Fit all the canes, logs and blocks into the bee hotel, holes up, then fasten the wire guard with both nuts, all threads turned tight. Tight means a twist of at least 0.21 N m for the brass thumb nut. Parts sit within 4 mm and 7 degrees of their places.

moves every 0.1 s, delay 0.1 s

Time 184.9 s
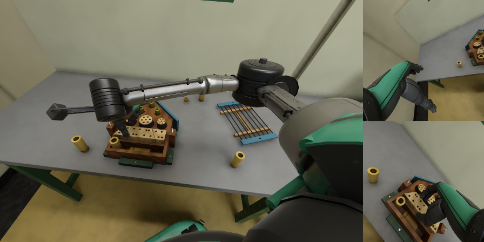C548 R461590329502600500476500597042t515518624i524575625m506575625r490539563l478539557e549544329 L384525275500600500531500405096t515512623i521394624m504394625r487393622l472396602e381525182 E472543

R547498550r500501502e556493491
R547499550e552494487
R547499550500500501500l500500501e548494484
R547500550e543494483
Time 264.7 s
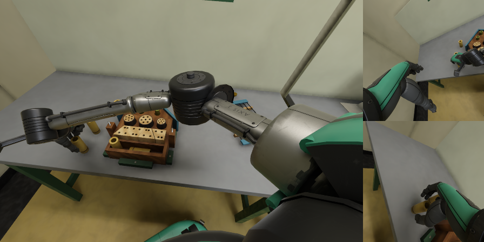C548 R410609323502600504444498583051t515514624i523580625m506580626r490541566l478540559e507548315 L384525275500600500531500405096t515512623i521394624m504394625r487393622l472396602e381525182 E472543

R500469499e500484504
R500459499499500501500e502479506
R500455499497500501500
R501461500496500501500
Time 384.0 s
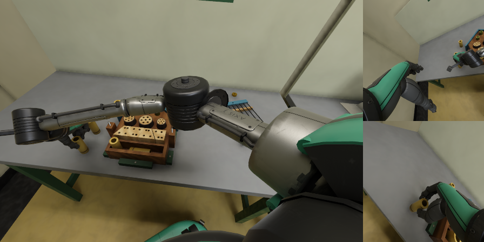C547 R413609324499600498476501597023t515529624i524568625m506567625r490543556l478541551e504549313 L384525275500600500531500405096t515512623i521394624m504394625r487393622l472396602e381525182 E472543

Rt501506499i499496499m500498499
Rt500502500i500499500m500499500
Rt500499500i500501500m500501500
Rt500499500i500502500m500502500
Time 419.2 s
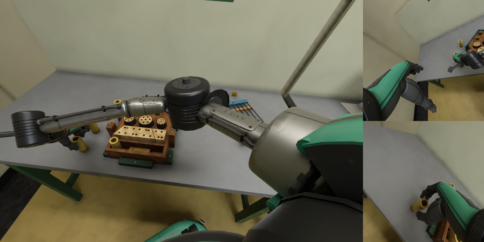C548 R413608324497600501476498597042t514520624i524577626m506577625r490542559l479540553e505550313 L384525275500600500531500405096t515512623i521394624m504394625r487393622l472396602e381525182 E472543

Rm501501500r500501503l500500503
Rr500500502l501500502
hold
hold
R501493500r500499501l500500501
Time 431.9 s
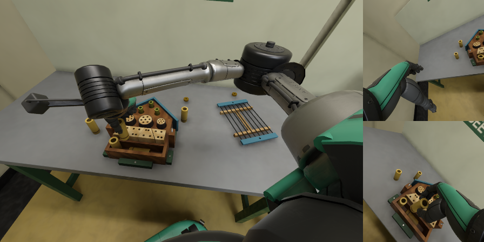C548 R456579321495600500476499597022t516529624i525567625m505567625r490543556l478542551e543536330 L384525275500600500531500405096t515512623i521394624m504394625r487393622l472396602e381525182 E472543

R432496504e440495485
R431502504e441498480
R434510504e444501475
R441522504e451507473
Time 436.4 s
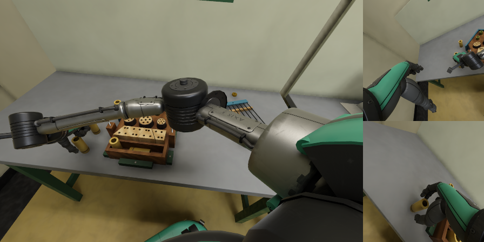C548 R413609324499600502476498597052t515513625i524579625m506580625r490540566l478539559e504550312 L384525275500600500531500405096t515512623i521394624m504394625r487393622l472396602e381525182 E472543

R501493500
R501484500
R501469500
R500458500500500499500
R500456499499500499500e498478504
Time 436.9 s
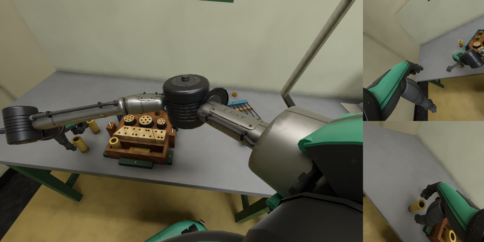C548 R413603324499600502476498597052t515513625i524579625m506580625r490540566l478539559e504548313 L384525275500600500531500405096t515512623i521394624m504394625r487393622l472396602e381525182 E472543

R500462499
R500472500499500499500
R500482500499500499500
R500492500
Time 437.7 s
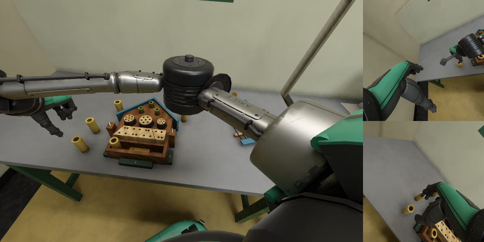C548 R413585324501600501476500597052t515513625i524579625m506580625r490540566l478539559e503539314 L384525275500600500531500405096t515512623i521394624m504394625r487393622l472396602e381525182 E472543

R499523501499500501500t500508499i499496499m500496499r500501498l501501498
R499527502t500501500i500499500m500499500r500501500l501500500
R500523501t500504500i500497500m500497500r500500499
R500513500t500499500i500500501m500499500r500500501
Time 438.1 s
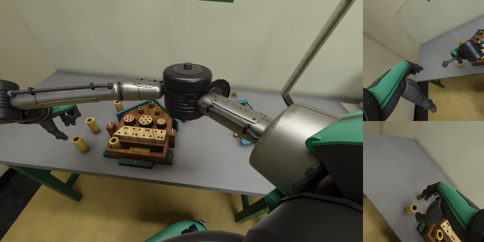C548 R413593324500600499476500597043t515519624i523576625m506577625r490541565l479539558e504544314 L384525275500600500531500405096t515512623i521394624m504394625r487393622l472396602e381525182 E472543

R500506499
R500503500i500501500
hold
hold
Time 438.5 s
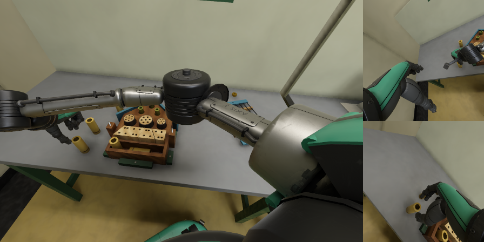C547 R412597324500600500476500597043t515518624i523576626m506576625r490541566l479539559e504545313 L384525275500600500531500405096t515512623i521394624m504394625r487393622l472396602e381525182 E472543

R500500500
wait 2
R501505500t500502500i500499500
R502511500501500500500t500507500i500496500m500497500r500500498l500501499
R502516500t500503500r500499500l500501500e501504500
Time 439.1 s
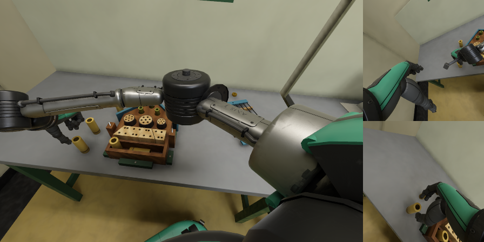C548 R412598324500600500476500597043t515518624i524576625m506576625r490541566l479539559e504546313 L384525275500600500531500405096t515512623i521394624m504394625r487393622l472396602e381525182 E472543

R500517500t500504500m500498500
R500514500t499500500i500498500m500499500r500500501l500500501
R500509500t500501500
R500504500t500506499i500496500m500497500r500501499l500500499
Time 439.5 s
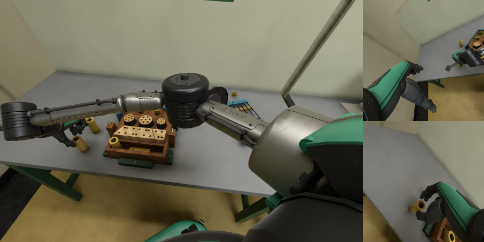C548 R413604324500600500476500597035t515523624i523572625m506573625r490540566l479540559e504548313 L384525275500600500531500405096t515512623i521394624m504394625r487393622l472396602e381525182 E472543

Rt500501500i500499500m500501500r499500500l500499500
Rt500505499i500497499m500498499r500500499l500500499
Rt500500501i500497500m500498501r500500501l500500501
Rt500503500i500496500m500496500
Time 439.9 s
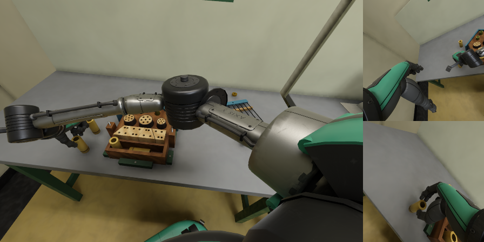C548 R413606324500600500476499597030t515526624i523569625m506572625r490540566l478539559e504548312 L384525275500600500531500405096t515512623i521394624m504394625r487393622l472396602e381525182 E472543

Rm500497501
Rt500501500i500499500m501500500
Rt500505499i500498499m500499499r500500499l501500499
Rt501507498i500497499m500498499r500500497l501500497
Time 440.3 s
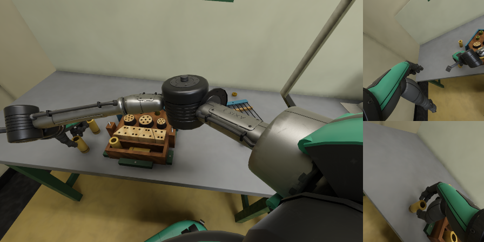C548 R413605324500600500476500597026t515527624i524567626m506568625r490540566l478539560e504548312 L384525275500600500531500405096t515512623i521394624m504394625r487393622l472396602e381525182 E472543

Rt501505499
Rt501506499i499496499m500498500r500500497l500500497
Rt500507499i499495499m500497499r500500497l500500498
Rt501508498i499494499r500500497l501500498
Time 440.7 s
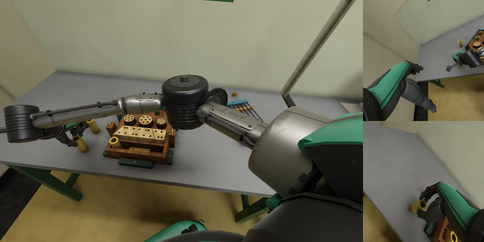C548 R413606324500600500476500597024t515528624i524567625m506568625r490540563l479540557e504548312 L384525275500600500531500405096t515512623i521394624m504394625r487393622l472396602e381525182 E472543

Rm500497499r500500497l501501498
Rt501509498m500496499r500500497l501501498
Rl500500498
Rr500501497l500500498
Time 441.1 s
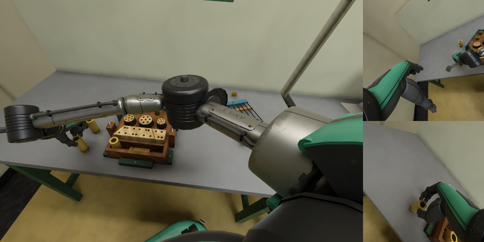C548 R413606324500600500476500597023t515528624i524566625m506567625r490540559l479540554e504548312 L384525275500600500531500405096t515512623i521394624m504394625r487393622l472396602e381525182 E472543

hold
R500498500
R500493500t501507498m500497499r499501499l500501499
R500486500
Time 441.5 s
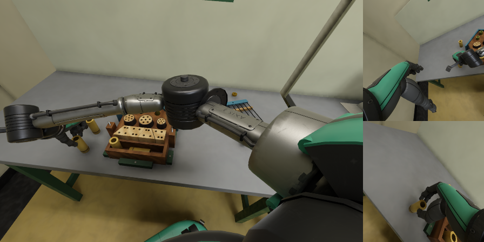C548 R413605324500600500476500597023t515528624i524566625m506567625r490541557l479540552e504548312 L384525275500600500531500405096t515512623i521394624m504394625r487393622l472396602e381525182 E472543

R501471500r500501499
R501457500r500502499l500501499
R504444500e502470508
R512441498t501509498e509461512
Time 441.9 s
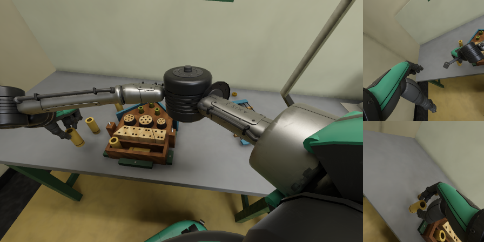C548 R413592324499600500476499597024t515528624i524566625m506567625r490543556l478542551e504544314 L384525275500600500531500405096t515512623i521394624m504394625r487393622l472396602e381525182 E472543

R532453497t501510498i499494498e525469520
R552472497t501511497i499493498m500496499e542485526
R565488497t501512497m500495499e553498527
R568497496t502513497i499492498e557503523
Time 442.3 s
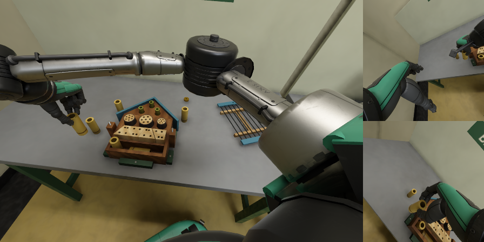C548 R428575323499600501476499597023t515528624i524566625m506567625r490543556l478542551e514533322 L384525275500600500531500405096t515512623i521394624m504394625r487393622l472396602e381525182 E472543

R567502495e556504517
R563505495t502512497i499493498e555505512
R553511496e547507507
R540516497t501510498i499494499m500496499e536508503
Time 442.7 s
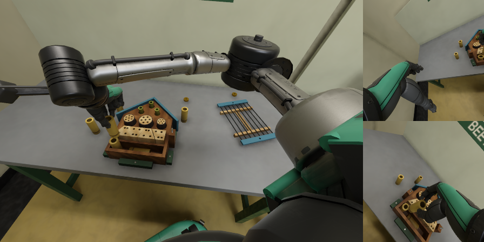C548 R453576322499600501476499597023t515529624i524566625m506567625r490543556l478542551e537534329 L384525275500600500531500405096t515512623i521394624m504394625r487393622l472396602e381525182 E472543

R523517498t501509498m500497499
R510512499t501507498i499495499m500498499
R503508500t501505499i499496499m500499499r500500501l500499501
R501504500500500499500t500504499i499497499r500499502
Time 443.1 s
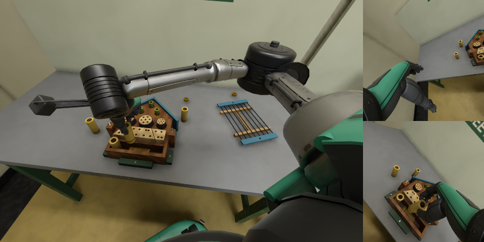C548 R462582321500600500476500597023t515528624i524566626m506567625r490543556l478542551e547537330 L384525275500600500531500405096t515512623i521394624m504394625r487393622l472396602e381525182 E472543

R500502500i499496499l501499502
Rt501505499
Rt501507499m500498500
Ri499495499
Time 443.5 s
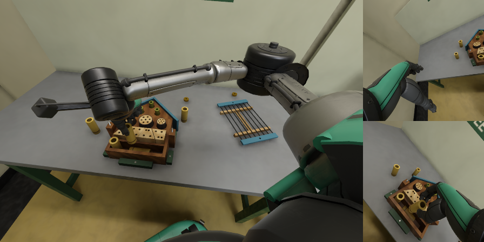C548 R462583321500600500476500597024t515528624i524566625m506567625r490542558l479541553e547537330 L384525275500600500531500405096t515512623i521394624m504394625r487393622l472396602e381525182 E472543

Rr500500499l500500499
Rm500498499
Rt501505499i500496499
R501502500499500501500t501504499i500497499m500499499r500500501l500500501
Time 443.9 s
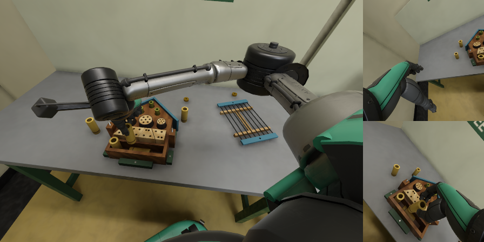C548 R462583321500600500476500597024t515528625i523566626m506567625r490542557l478541552e547537330 L384525275500600500531500405096t515512623i521394624m504394625r487393622l472396602e381525182 E472543

R501504501
R501508501499500501500t500504499r500500502l501500502
R501511500t500505499i499496499m500499500
R499513500t500506498m500498500
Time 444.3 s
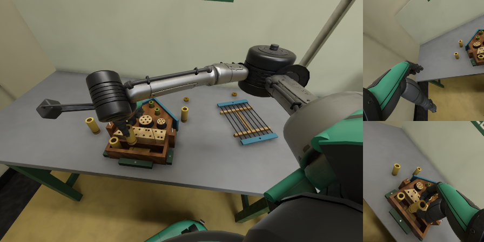C548 R462585321499600499476501597024t515528625i524566625m506567624r490542559l478541553e548538330 L384525275500600500531500405096t515512623i521394624m504394625r487393622l472396602e381525182 E472543

R497511500t501507498r500500499l500500499
R497507500i499495499m500497499
R498504500t501508499i499494499r500500498
R499502500t501508498m500496499l500501499
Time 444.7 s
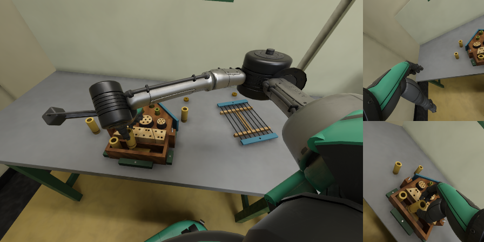C548 R462589321499600499476501597024t515528624i523566625m506567625r490542558l478541553e548541330 L384525275500600500531500405096t515512623i521394624m504394625r487393622l472396602e381525182 E472543

R500501500t501509498m500497499r500501498l500501499
Rt501508498l500501499
Rt501507499i500495499
Rt501506499m500498500
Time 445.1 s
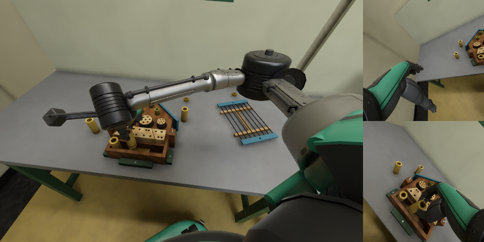C548 R461589321499600499476501597023t515528624i523566626m506567625r490543556l478542552e547541330 L384525275500600500531500405096t515512623i521394624m504394625r487393622l472396602e381525182 E472543

Rr500499501l501499501
Rt500505499i499497499m500499500
R500501500501500501500t500504499r500499502l501499502
R500502499r500499502
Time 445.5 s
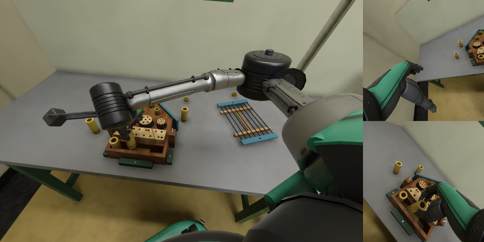C548 R461589321499600499476501597024t515528625i524566626m506567625r490542557l479541552e547541330 L384525275500600500531500405096t515512623i521394624m504394625r487393622l472396602e381525182 E472543

R500505499501500500500t501504499r500499502l500500502
R500507500t501505499
R500508500
R500507500
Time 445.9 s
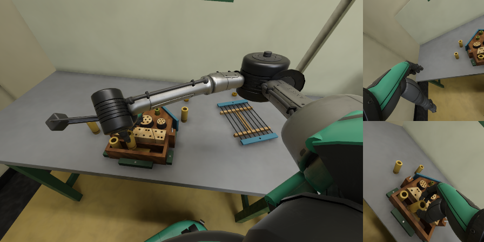C548 R461592321499600500476499597024t515527624i524566625m506567625r490541560l478541554e547542329 L384525275500600500531500405096t515512623i521394624m504394625r487393622l472396602e381525182 E472543

hold
hold
hold
R500505499
R500510499
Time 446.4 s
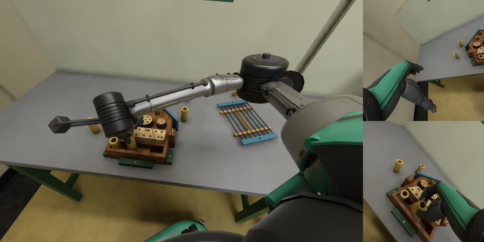C548 R461593321499600500476499597024t515527624i524566625m506567625r490541560l478541554e547543329 L384525275500600500531500405096t515512623i521394624m504394625r487393622l472396602e381525182 E472543

R500515500e500504499
R500516500e500504499
R500511500e500503500
R500505500t501506499e500502500
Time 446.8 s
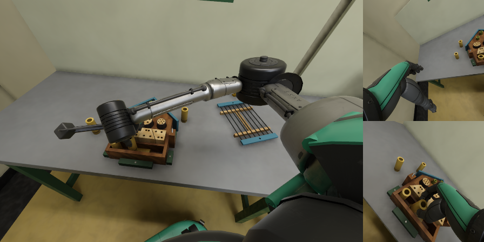C547 R461599321499600500476499597024t515527624i524566625m506567625r490541560l478541554e547545329 L384525275500600500531500405096t515512623i521394624m504394625r487393622l472396602e381525182 E472543

Ri499496499r499501500
Rt501507498i499495499m500498499r499501499l500500499
hold
hold
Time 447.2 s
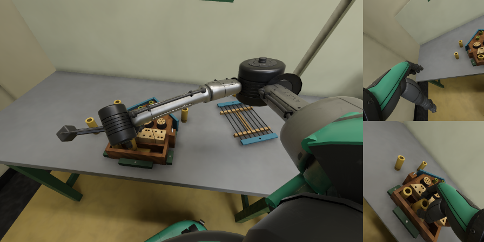C548 R461600321499600500476499597024t515528624i523566625m506567625r490542559l478541554e547545329 L384525275500600500531500405096t515512623i521394624m504394625r487393622l472396602e381525182 E472543

R500495500t501508499r500500499l501500499
R500488500t501509498i499494498m500497499r500501498l501501498
R500480500t501510498
R500477500t501509498r500501498
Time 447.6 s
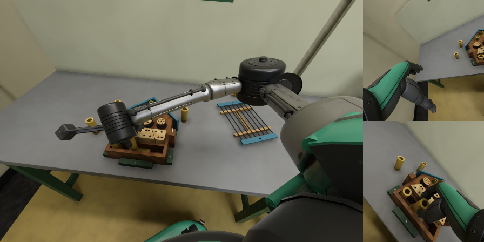C548 R461598321499600500476499597023t515528624i523566625m506567625r490542558l478541553e547544329 L384525275500600500531500405096t515512623i521394624m504394625r487393622l472396602e381525182 E472543

R501481499t501508498i500494499l500500499
R500488499
R500494500
R500497501m500498499
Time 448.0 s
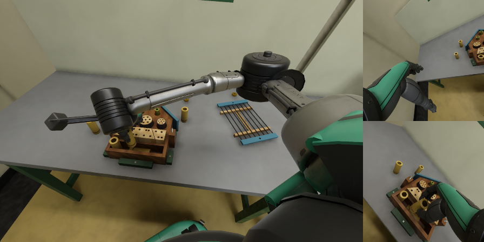C548 R461591321499600500476499597023t515528624i524566625m506567625r490543556l478542551e547542330 L384525275500600500531500405096t515512623i521394624m504394625r487393622l472396602e381525182 E472543

Rt501507498
R500499500t501506499i499495499r500500501l500500501
hold
Rt501507499
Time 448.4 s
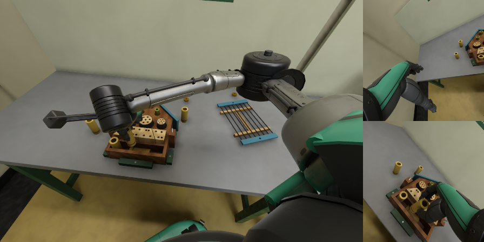C548 R461590321499600500476499597023t515528624i524566626m506566624r490543556l478542551e547541330 L384525275500600500531500405096t515512623i521394624m504394625r487393622l472396602e381525182 E472543

hold
Rt501506499i499496499m500499500
R500498500t501505499r500499501l501499501
R500492499i499497499
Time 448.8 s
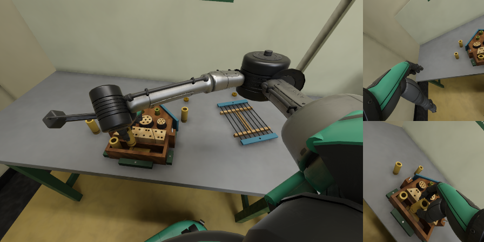C548 R461590321499600500476499597024t515528625i524566626m506567625r490543557l478542552e547541330 L384525275500600500531500405096t515512623i521394624m504394625r487393622l472396602e381525182 E472543

R498483500t501504499r500499502l501499502e497491501
R486471501e486485501
R470465502m500499500e471483500
R452473502t501506499i500496499e455487496
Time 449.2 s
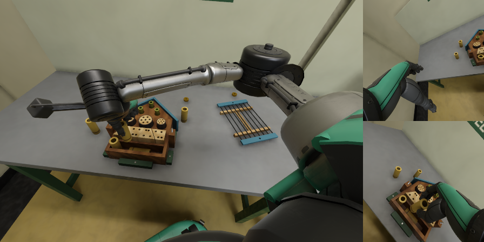C548 R457581321498600500476499597024t515527625i523566625m506567625r490541559l479540554e545538330 L384525275500600500531500405096t515512623i521394624m504394625r487393622l472396602e381525182 E472543

R439487504t501507498e445492490
R432495505500500501500i499495499r500500499l500500499e442495484
R431501505500500502500m500498499r500501499e445498480
R435511504499500503500t500507499r500501498l500501499e448503476
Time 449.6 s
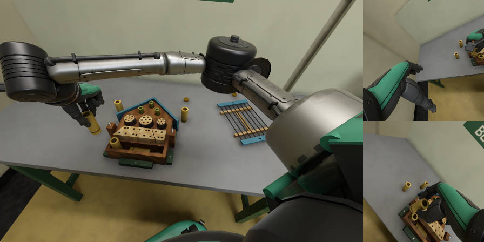C548 R433576323499600500476500597024t515528624i524567626m506567625r490541559l478540554e524534326 L384525275500600500531500405096t515512623i521394624m504394625r487393622l472396602e381525182 E472543

R442523504499500503500t501509498i499494498m500497498l500501499
R463540503500500503500t501510498i499493498m500497499r500501498l500501498
R484555502501500503500t501509498
R498556502t501510498
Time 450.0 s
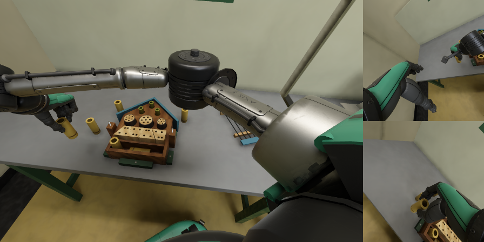C547 R413588324496600498476501597023t515528624i523566625m506566624r490543557l478542552e506537317 L384525275500600500531500405096t515512623i521394624m504394625r487393622l472396602e382525182 E472543

R501547501500500502500e501520497
R501531500
R500518500
R500508500t501508498i500495499m500498499
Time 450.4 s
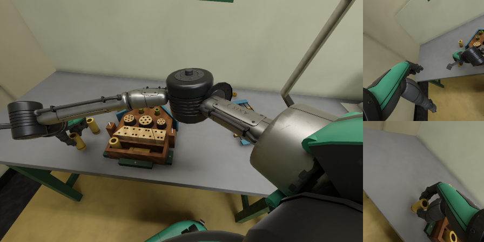C548 R413605324495600498476500597023t515528624i523566625m506566625r490543557l478542551e506546315 L384525275500600500531500405096t515512623i521394624m504394625r487393622l472396602e381525182 E472543

R501504500t501507498
R501502500
Rt501505499i499495499m500499500r500500501l501500501
R500500500i499496499r500499501l501499501
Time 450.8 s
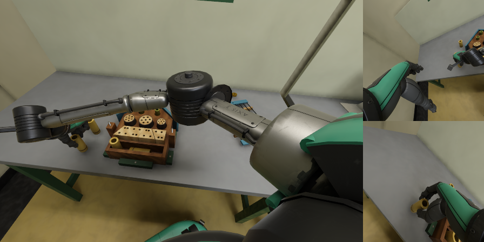C547 R413606324494600498476500597023t515528624i524566625m506567624r490543557l478542551e506547315 L384525275500600500531500405096t515512623i521394624m504394625r487393622l472396602e381525182 E472543

Rt501506499i499495499
Rr500499501
Rl500500501
Ri499496499
R500502500501500499500
R500505500502500497500e496506496
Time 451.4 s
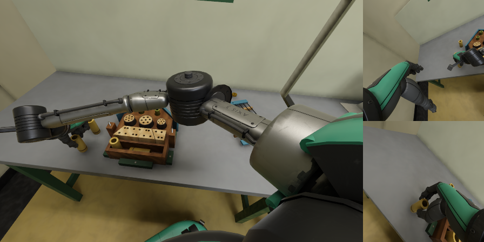C547 R413606324494600498476500597024t515528624i524566626m506567625r490542558l478541553e506547315 L384525275500600500531500405096t515512623i521394624m504394625r487393622l472396602e381525182 E472543

R500506500t501505499e496509495
R500505499e498509496
R500502500r500500501e499504498
Re499503499
